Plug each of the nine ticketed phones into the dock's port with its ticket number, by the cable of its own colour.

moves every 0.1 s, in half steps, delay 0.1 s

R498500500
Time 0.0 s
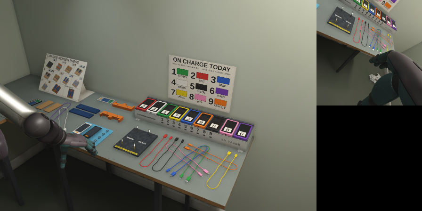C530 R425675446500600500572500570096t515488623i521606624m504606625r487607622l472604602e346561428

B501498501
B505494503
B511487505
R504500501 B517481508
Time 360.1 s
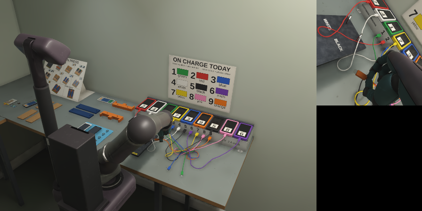C530 R507726543502600498509502600000t518540607i519554609m506545562r490543556l478542550e481631445

R561500535499576496500
R557498535499572496500e425448633
R555494532499568496500e447468612
R552494528499564496500e469484590
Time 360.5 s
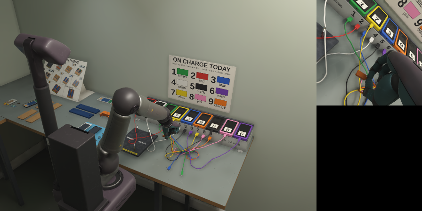C530 R518727549502600495551503586000t518540607i519554609m506545562r490543556l478542550e469620467

R552496528496564497500
R552496530496566497500
R555496532496570497500
R559498533496574497500
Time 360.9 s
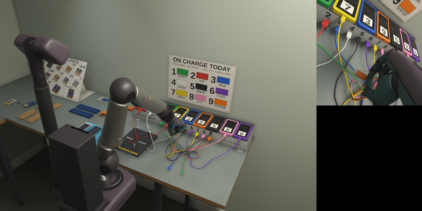C530 R525726554500600494576504565000t518540607i519554609m506545562r490543556l478542550e468620477

R561500533494576497500
R563500536494578497500
R561500535494578499500e563540577
R561500535496578501500e565548577
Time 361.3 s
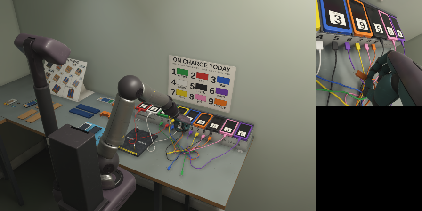C530 R537726561497600492598505520000t518540607i519554609m506545562r490543556l478542550e477625493

R559502533496576501500e563554579
R557504533496576501500e556560583
R549508531496570501500e550564580
R544516526498562502500
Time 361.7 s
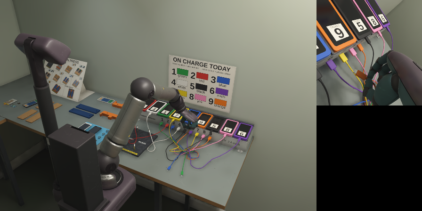C530 R547726567492599492597506475000t518540607i519554609m506545562r490543556l478542550e487634506

R536530523498548502500
R533542518498534500500
R522542512500520500500
R513526506
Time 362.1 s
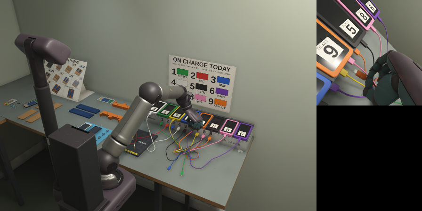C530 R552730570489599493587506451000t518540607i519554609m506545562r490543556l478542550e492642514

hold
hold
hold
hold
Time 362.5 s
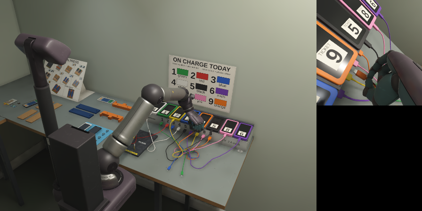C530 R554734572489599494585506448000t518540607i519554609m506545562r490543556l478542550e494645516

hold
hold
R500500498
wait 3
R500496500499496492500
R499496504501494484500
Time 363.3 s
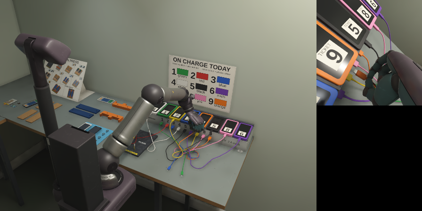C530 R554734572489599494585506448000t518540607i519554609m506545562r490543556l478542550e494645516

R499494506502492478500
R501494508504494480500
R503496509
R506498509501498494500
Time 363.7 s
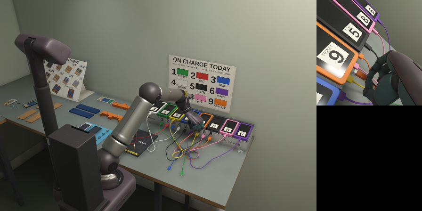C530 R555733573501600494587497451000t518540607i519554609m506545562r490543556l478542550e491643517

R506500511
R506498511
hold
hold
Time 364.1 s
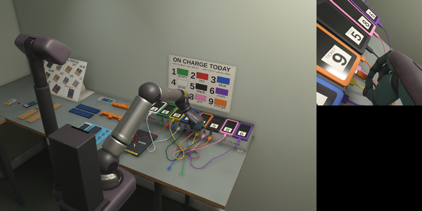C530 R556733574502600494587495452000t518540607i519554609m506545562r490543556l478542550e491644518

hold
R498498500
R493498493
R492498486
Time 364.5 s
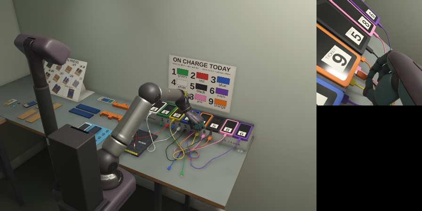C530 R556733574502600494587495452000t518540607i519554609m506545562r490543556l478542550e491644518

R491498480
hold
R496498489
hold
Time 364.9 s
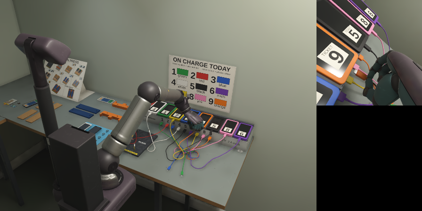C530 R555733572502600494588495452000t518540607i519554609m506545562r490543556l478542550e490642516

hold
hold
R501498504504500499500
R503498509509500497500
R506498513509500497500
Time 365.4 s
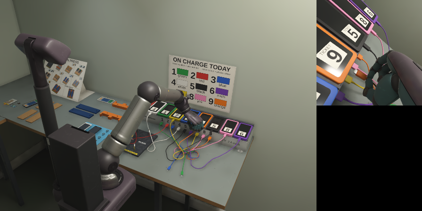C530 R555733572502600495587496452000t518540607i519554609m506545562r490543556l478542550e490642516

R506498513e510506502
R506498511e511510504
R506498511
hold
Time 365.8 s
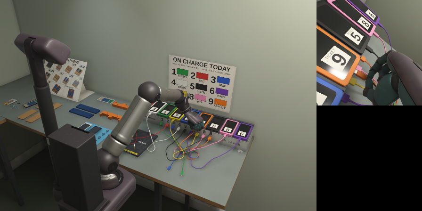C530 R556733575503600498587496452000t518540607i519554609m506545562r490543556l478542550e491642516

hold
hold
R503498507
R504498511
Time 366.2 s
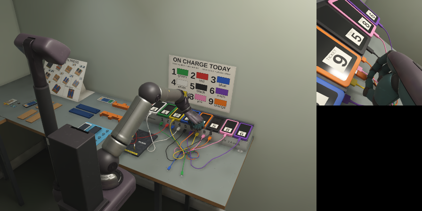C530 R556733575503600498587496451000t518540607i519554609m506545562r490543556l478542550e491643517

R505498515
R505498515
R504498513
hold
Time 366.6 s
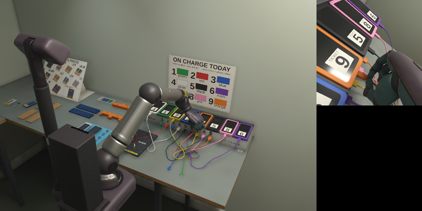C530 R557733576503600498587496451000t517540607i519554609m506545562r490543556l478542550e492644518

R501498504
R500498500
hold
R500498500
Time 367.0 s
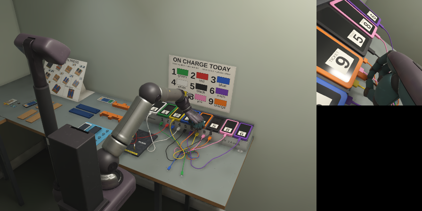C530 R557733576503600498587496451000t516540607i519554609m506545562r490543556l478542550e492644518

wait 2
Rt504520485i504480485m500499501r500500501l500499501
Rt502510493i502490492m500499505r500500503
Rt501496500i500503498m500499507r500499505l501497505
Rt500492500i498508499m500498508r500498505l501498508
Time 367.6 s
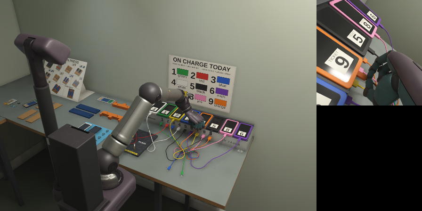C530 R557733576503600498587496451000t517540607i521554609m506544565r490543558l478541551e492643517

Rt500491500i497508499m500499507r500499504
Rt500493501i498507501m500500505
Rt500498500i499502500r500500502
Rr500500502
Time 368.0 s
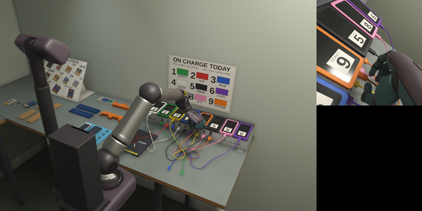C530 R557733576503600498587496452007t517532607i518563608m506543574r490541564l478539559e492644518

Ri500499500
Rr500500501
Ri500499500r500499501
hold
R499492496502498502500r500499501
R497478491503494505500
R494470479503478507500
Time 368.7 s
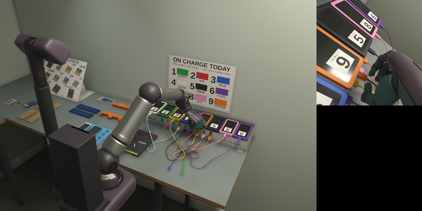C530 R557732576502600499588498453006t517532606i518562608m506543574r490540566l479539559e491643516

R488470463501458504500
R484480452500438502500
R481488448500428500500e476444410
R481496446500424500500
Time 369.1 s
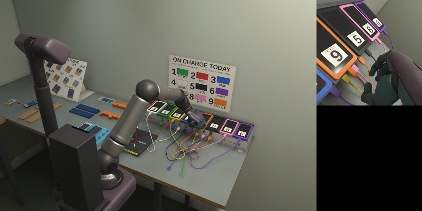C530 R555728569500600500598500481006t517532606i518562608m506543574r490540566l479539559e488634504

R483498448500424500500
R483498448500424500500
R483498450500424500500
R483500450500424502500
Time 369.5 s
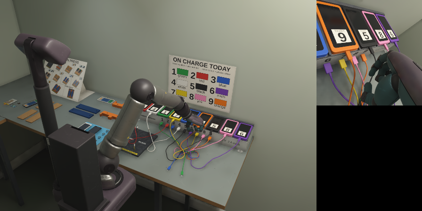C530 R552728562500600499598500521006t517532606i518562608m506543574r490540566l479539559e485628493

R483500450500424502500e514496399
R483500450502424502500e534512380
R483500448502424500500e554532361
R483498450502422500500
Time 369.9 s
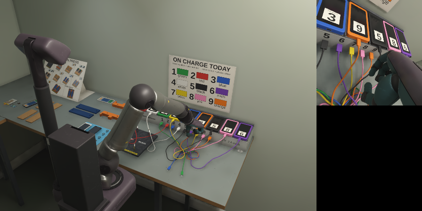C530 R548729553500600499576501565006t517532606i518562608m506543574r490540566l479539559e487628472

R483496450502422500500
R483496450502422500500
R485494450502424500500
R483496450502424502500
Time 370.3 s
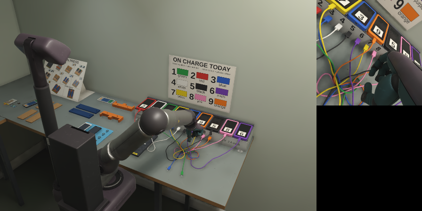C530 R546728545501600499539500592006t517532606i518562608m506543574r490540566l479539559e499642446

R483496450502422502500
R481498450500422502500e551628422
R481498450500422502500e543614445
R479500449500422502500e537598466
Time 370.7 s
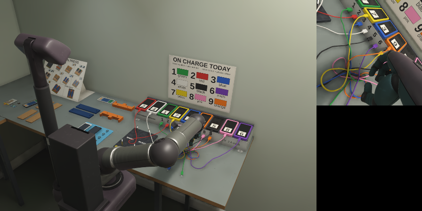C530 R543728536501600500495500600006t517532606i518562608m506543574r490540566l479539559e508663431

R479500449499422504500e533582484
R478502451497422504500e531568496
R478500451498422502500e529556507
R478500451498422502500e528548513
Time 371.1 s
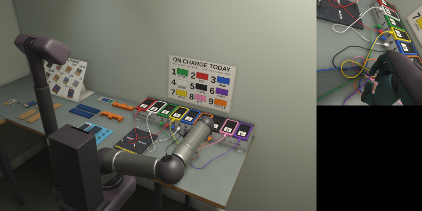C530 R539728528501600501452500588006t517532606i518562608m506543574r490540566l479539559e512675428

R478500451498422502500
R476502451497422504500
R476502451497422504500
R478506451498424502500
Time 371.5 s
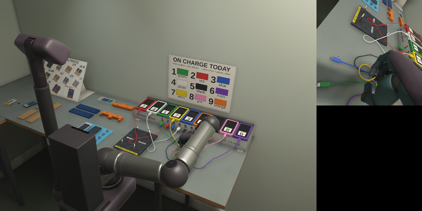C530 R536728520501600501418500558006t517532606i518562608m506543574r490540566l479539559e516680431

R480512456498428502500
R482528462496440501500e517526517
R485550469496458501500
R488566475498472502500
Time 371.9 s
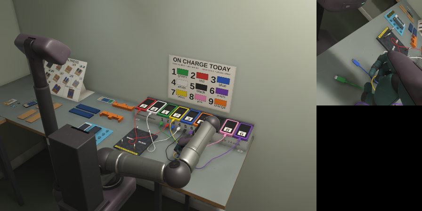C530 R533732513501600501403500525006t517532606i518562608m506543574r490540566l479539559e518684433

R491570480498480502500
R492556486498486500500
R495534493
hold
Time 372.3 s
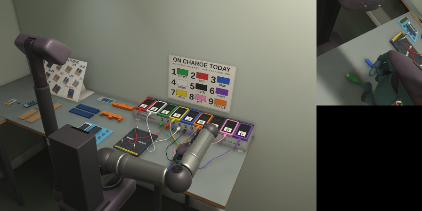C530 R532742511500600500401500516006t517532606i518562608m506543574r490540566l479539559e519689433

hold
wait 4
R496498501
hold
hold
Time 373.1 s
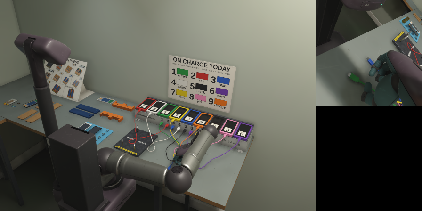C530 R532743511500600500401500515006t517532606i518562608m506543574r490540566l479539559e519689433

hold
hold
R496516497500502500500
R494534497500506500500
R494544497e500532490
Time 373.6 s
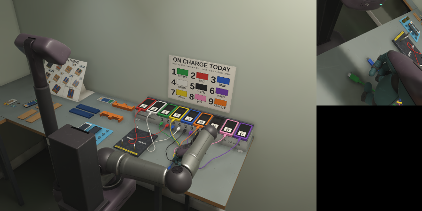C530 R532745510500600500401500517006t517532606i518562608m506543574r490540566l479539559e519690432

R496542499e503530496
R498532500e502522498
R498524500
R498512500502500500500
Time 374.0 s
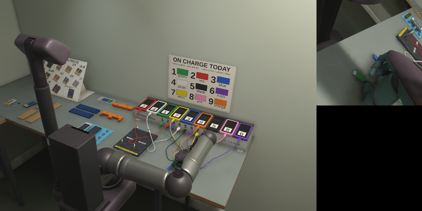C530 R532751510500600500402500518006t517532606i518562608m506543574r490540566l479539559e519694432

hold
hold
Rt500505500i500495500
R498500500
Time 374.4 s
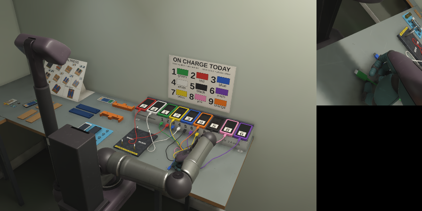C530 R532752510500600500402500518006t517532606i518562608m506543574r490540566l479539559e519695431

Ri500495500
Ri500495500
Rt500501500i500495500
Rt500501500i500495500
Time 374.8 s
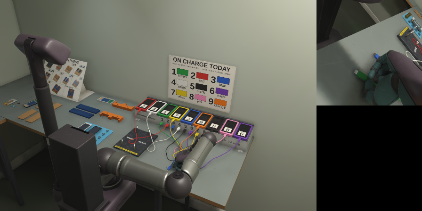C530 R531752510500600501402500518000t517537607i519555608m506543574r490540566l479539559e519695431

Rt500502500
Rt500499500i500499500
Rt501504498i501496498m500500499r500500499
Rm500500498l500500499
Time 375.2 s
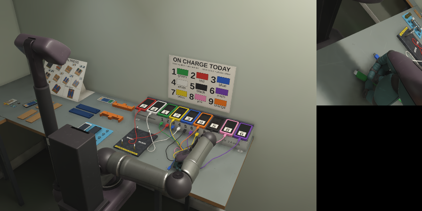C530 R531752510500600500402500518000t517537607i519553608m507543574r490540565l479539559e519695431

Ri501496498m500500498r500500498
Rm500500498l501500498
hold
hold
R498484500
